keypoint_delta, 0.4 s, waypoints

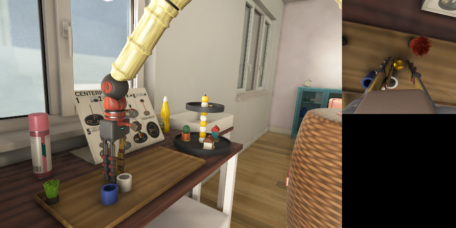R -169 322 637, 0 100 0, 39 0 92, 40. Base. Camera 361, 1 19 98, 100 -4 0

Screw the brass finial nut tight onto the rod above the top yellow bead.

R500500500506499512495499488
